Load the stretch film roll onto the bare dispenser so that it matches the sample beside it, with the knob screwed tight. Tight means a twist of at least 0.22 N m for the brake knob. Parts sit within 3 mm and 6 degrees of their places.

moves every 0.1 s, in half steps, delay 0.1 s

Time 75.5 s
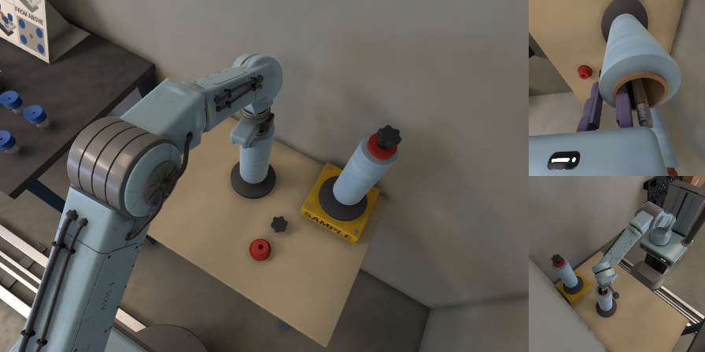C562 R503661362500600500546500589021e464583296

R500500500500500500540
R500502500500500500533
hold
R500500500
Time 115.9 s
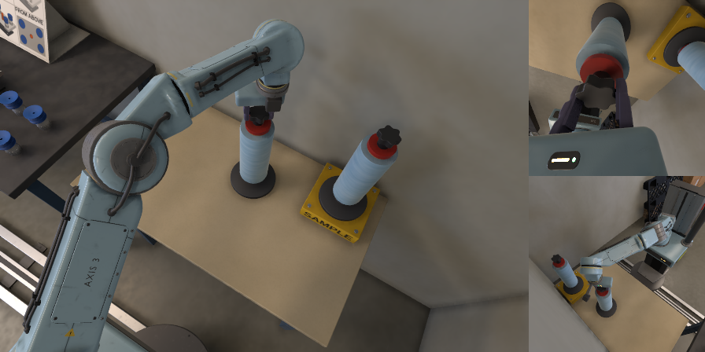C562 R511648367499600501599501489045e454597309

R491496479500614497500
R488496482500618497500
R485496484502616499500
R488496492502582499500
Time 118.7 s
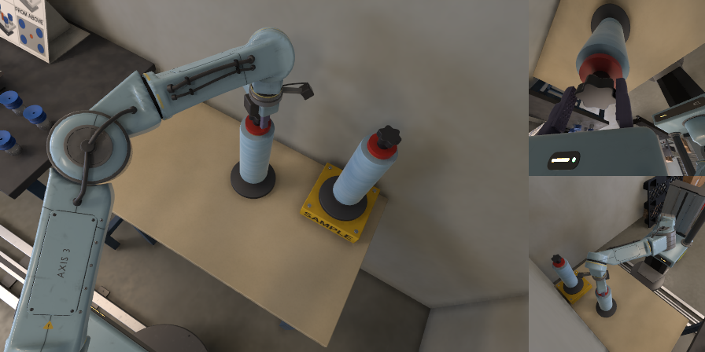C562 R508647362500600501547501412065e444599312

R523498500500428500500
R521502514499402498500
R519502523499390498500
R512500528498388501500
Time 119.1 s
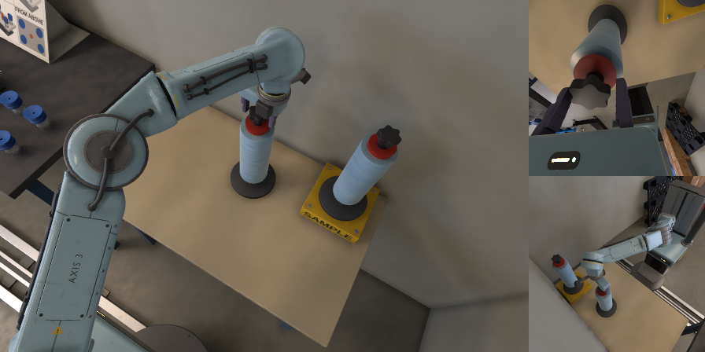C562 R513647364501600501587500451065e450597310

R505500532498388501500
R498502532500388500500
R491500530500388500500
R487500526499390498500
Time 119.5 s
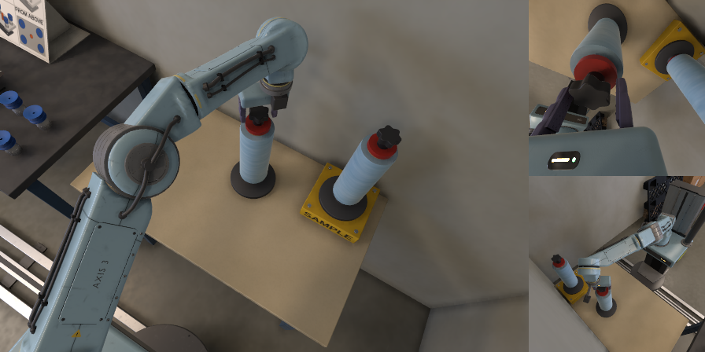C562 R513647371500600501590499544065e461599308

R480500523497388500500
R475498520497388500500
R473500514500390500500
R471500508500390500500e483482498
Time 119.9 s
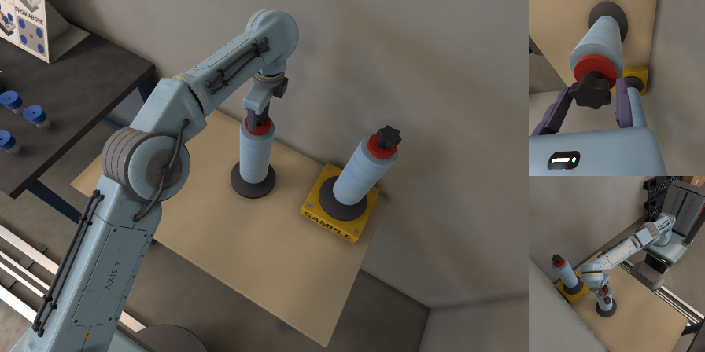C562 R509647375501600501536499593065e463600308

R467500501498388501500e477476493
R469500494497388500500
R472498487499388498500
R475498482500388500500
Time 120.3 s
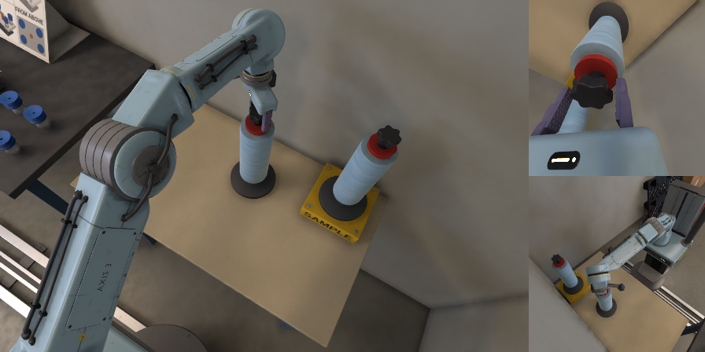C562 R502647375500600501454499589065e459595306

R478500476498388501500
R486500473497390500500
R490500472499388498500
R498500468500388500500
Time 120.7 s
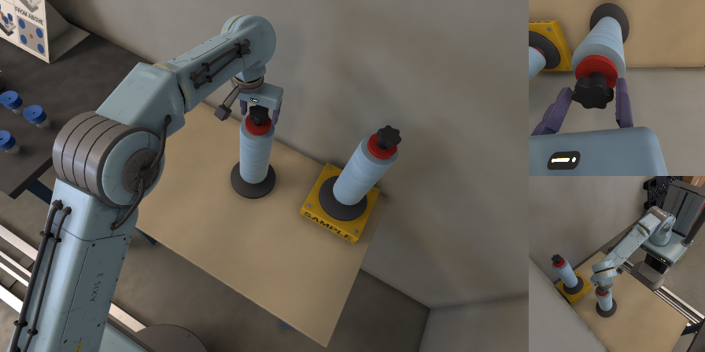C562 R498647370500600501403500523065e457585300

R503500469500390500500
R510500471499392498500
R514498476497396500500
R518498478498398501500
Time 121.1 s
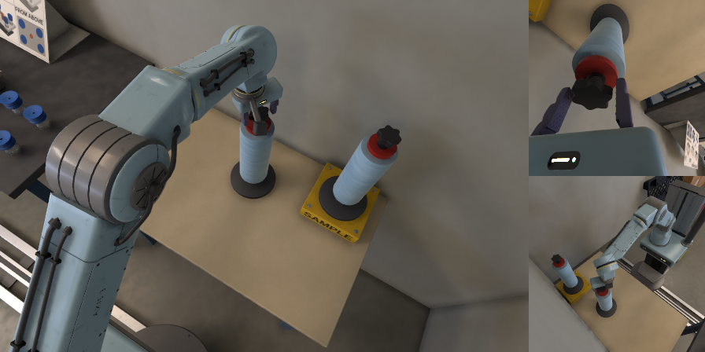C562 R499647363500600501424501435065e463577292

R522500483500398500500
R526500487500398500500
R528500493498400501500
R528502500498402501500
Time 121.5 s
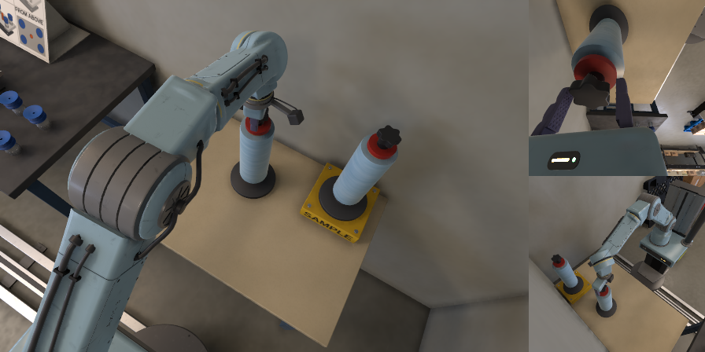C562 R505647360500600501491501400065e471578288

R524500504500410500491
R514500514500430500500
R505500519500452500460
R500500513500478500460
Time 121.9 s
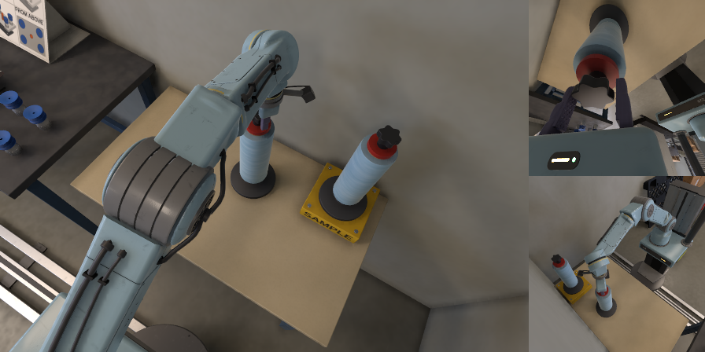C562 R508647362500600501541501409051e475581288

R500500500500496500460
R499500498500500500490
R499500498500500500490
R499500498500502500490
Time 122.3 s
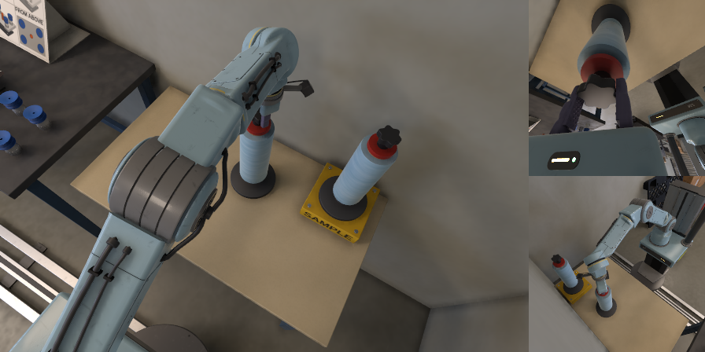C562 R508647363500600501547501412045e476582289

R498500497500514500500
R491500495500552500500
R483500495500586500500e471484505
R480500498500600500500e466486509
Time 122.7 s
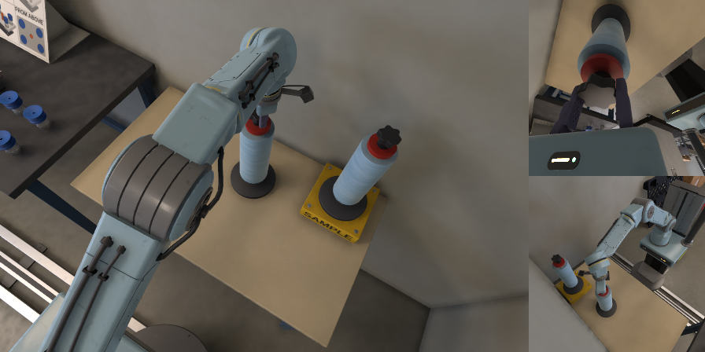C562 R507647363500600501522501403045e474581289

R480500501502602499500e468488508
R481500505502602499500e470494511
R482500509502604499500e468498515
R486500514502604499500
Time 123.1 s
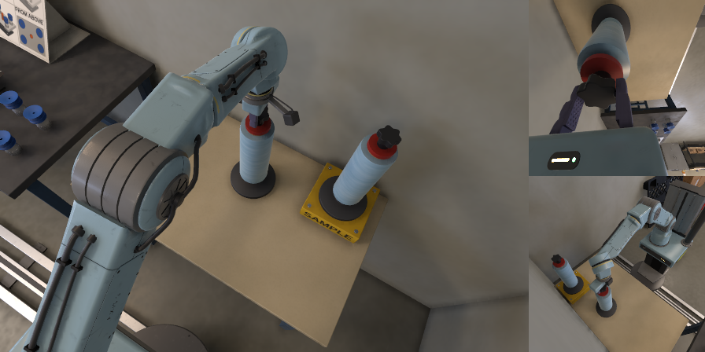C562 R502647363500600500439500421045e466580292

R490500516502606499500
R492500519502606499500
R496500521503608498500
R502500522503610498500
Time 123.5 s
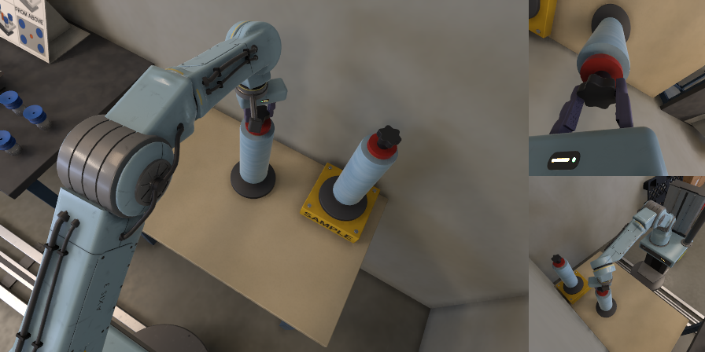C562 R500647367499600500402499480045e462581296

R506500521503612498500
R511500520502612496500
R515498519502612496500
R518498513502612496500
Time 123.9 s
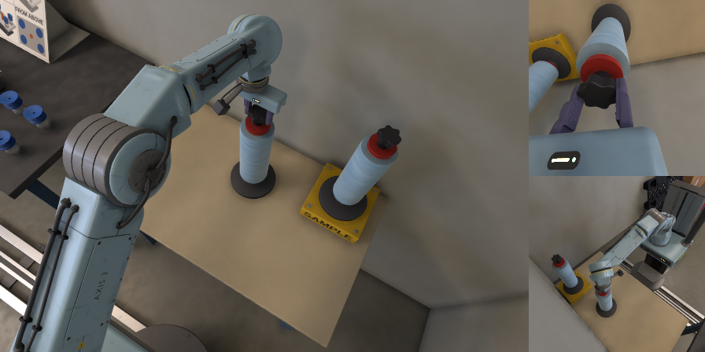C562 R501647372499600501427499569045e459589302

R522498511502608496500
R523498507500608497500
R524498501500612497500
R525498496500610497500
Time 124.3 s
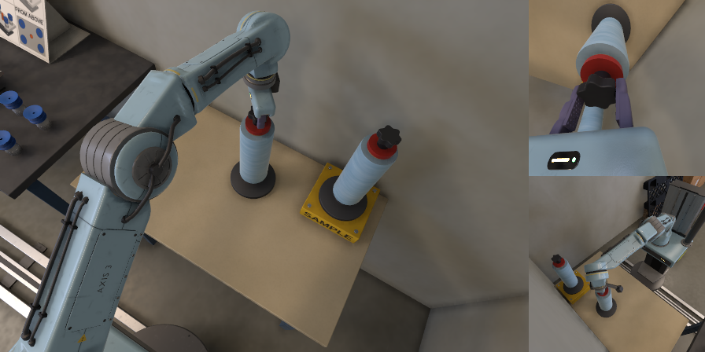C562 R505647374499600501492499600045e459594305

R524498491500610497500
R521498488500612497500
R519498482500610497500e485506510
R515498480500612497500e477502510
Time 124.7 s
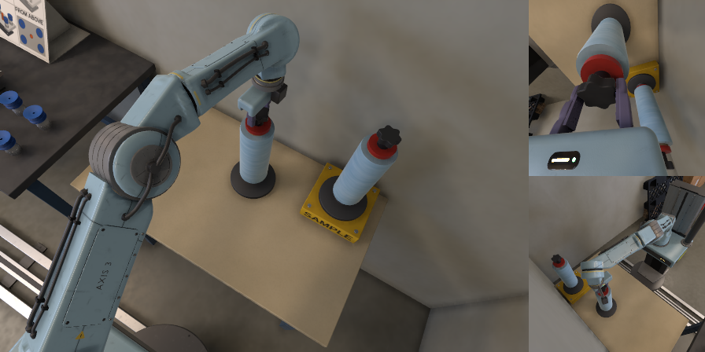C562 R509647372499600501569500572045e460597307

R511498478499608498500
R507498477499610498500
R503498475499610498500
R497498474499612498500
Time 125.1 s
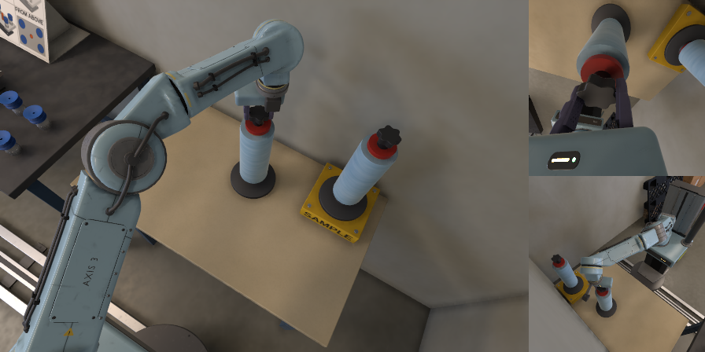C562 R511647368499600501600501496045e455598309

R494498477499610498500
R493496482500582500500
R497496490499534498500
R499496496499508498500
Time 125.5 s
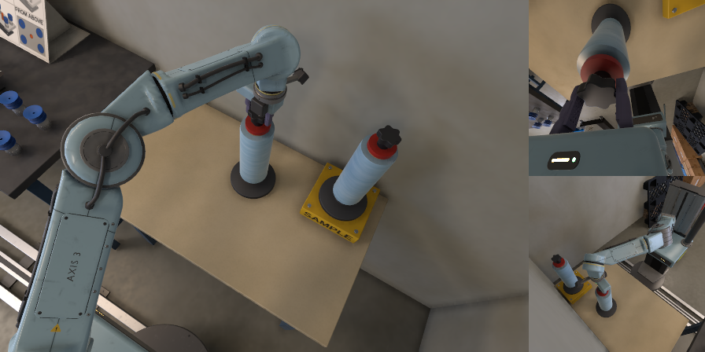C562 R510648364500600501575501434045e448598311

hold
hold
R497496492500528500500
R490496487500574500500
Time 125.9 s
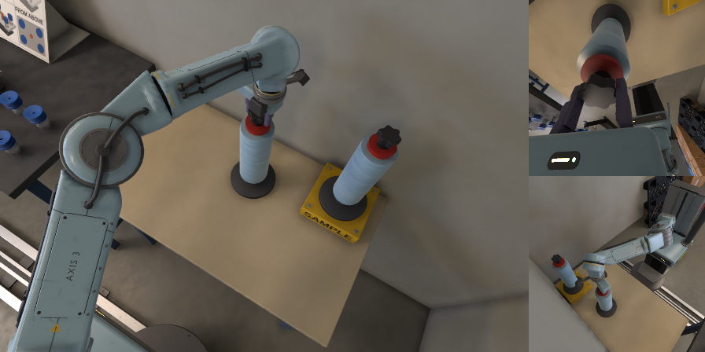C562 R510648364500600501573501431045e448598311

R486496488500586500500e467518513
R488496492502572499500
R491496495502554499500
R493496498502540499500e484524512
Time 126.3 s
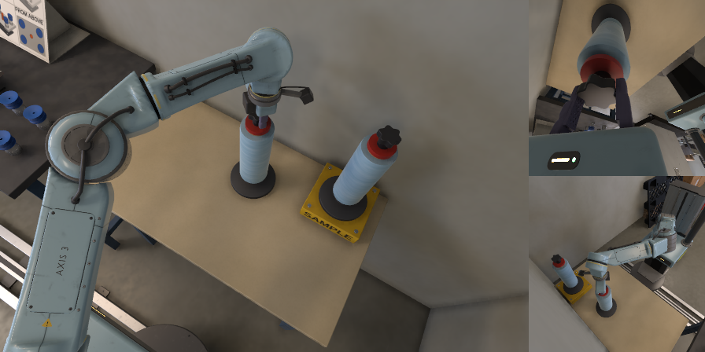C562 R507648362500600501521501402045e441602314

R495496497502530499500
R496496498502520499500e490520510
R499496498502514499500
R499496498
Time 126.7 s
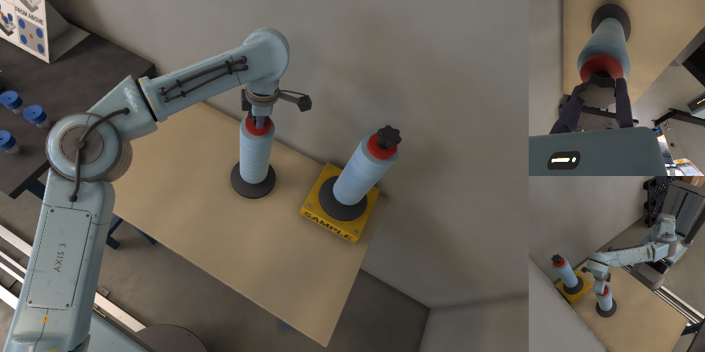C562 R506648362500600501505501400045e440606316

hold
hold
R500496500502502499519
hold
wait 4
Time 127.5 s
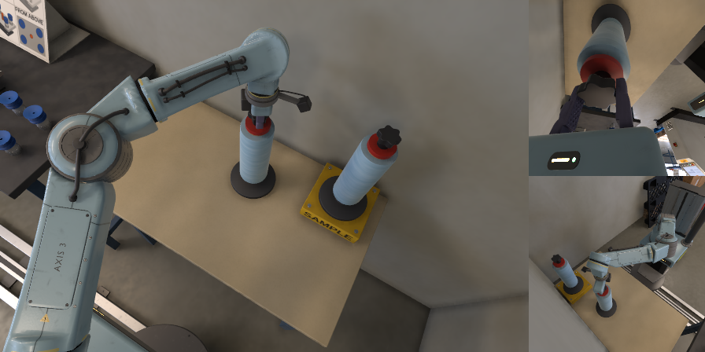C562 R506647362500600501504501400050e439606316

hold
hold
R500500500
R499496496
R499486493e497502502
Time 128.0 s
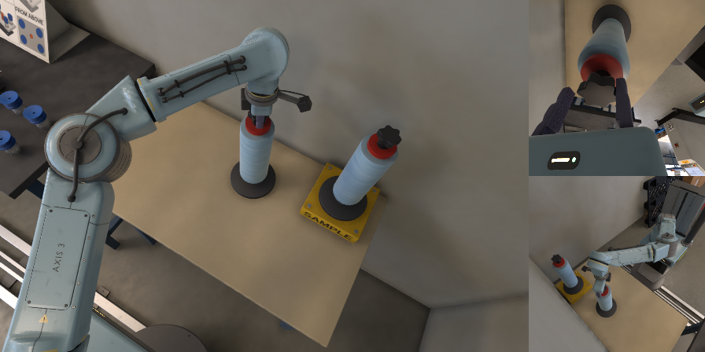C562 R506647362500600501504501400064e439606316

R500466490e500498500
R499450486e501480492
R491440476
R485436468
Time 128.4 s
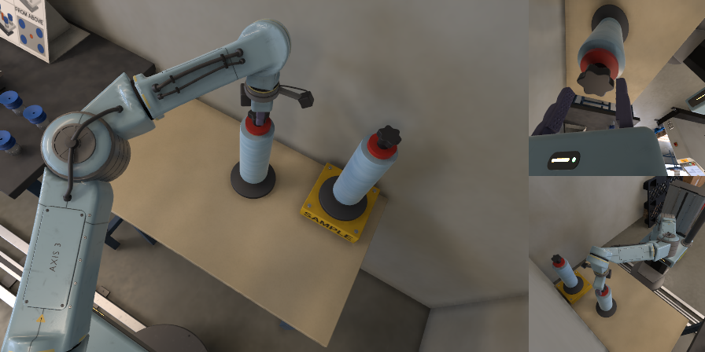C562 R506640360501600501504501400064e439604315

R479442461
R476450457
R480464465
R488480479
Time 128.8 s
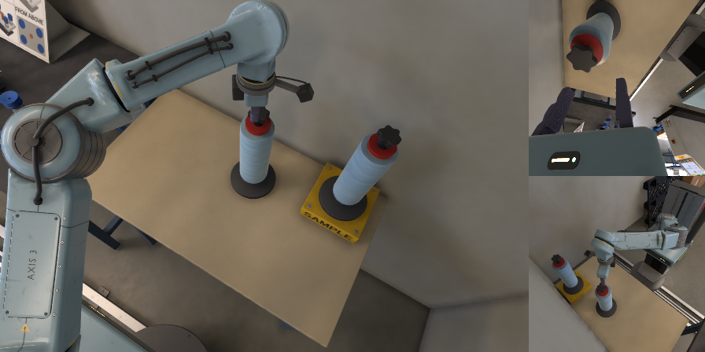C562 R502628352501600502504502400064e433594310

R495492491
hold
hold
hold
hold
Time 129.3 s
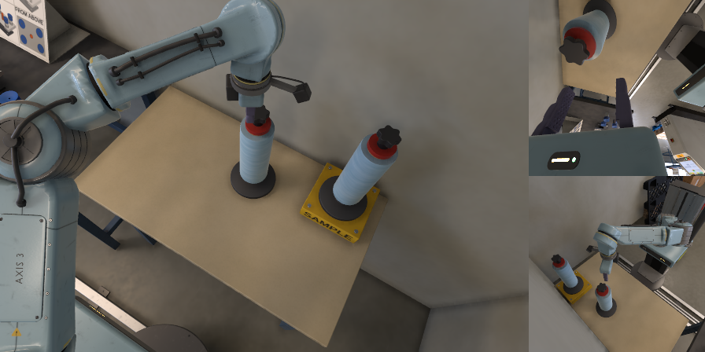C562 R500625349501600501504501400064e430591309

hold
R500502500
hold
hold
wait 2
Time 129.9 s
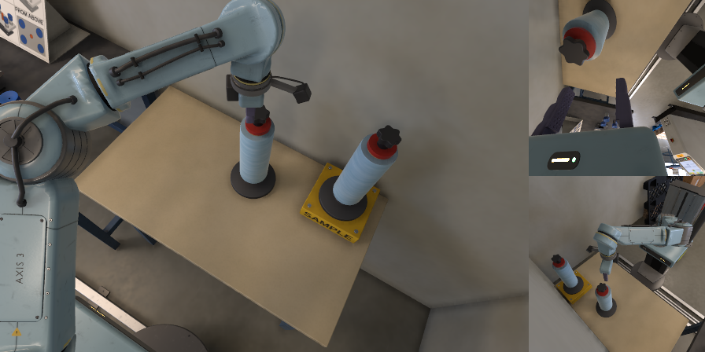C562 R500625349501600501504501400064e430591309

hold
hold
hold
hold
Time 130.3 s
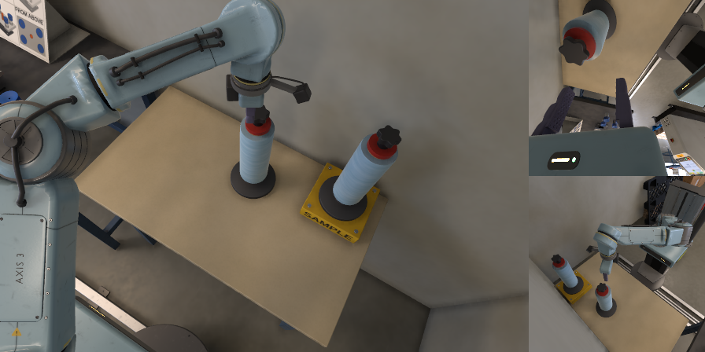C562 R500625349501600501504501400064e430591309

hold
hold
hold
hold
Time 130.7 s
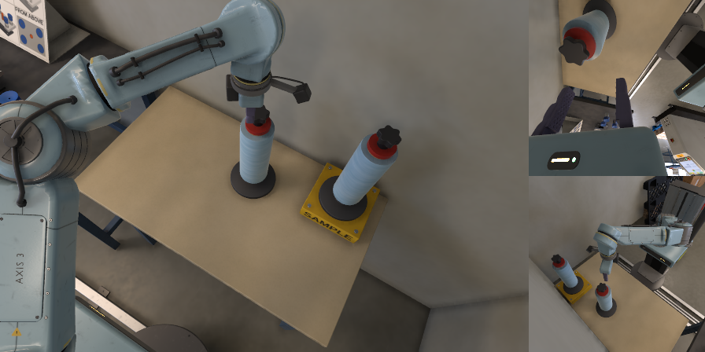C562 R500625349501600501504501400064e430591309

done
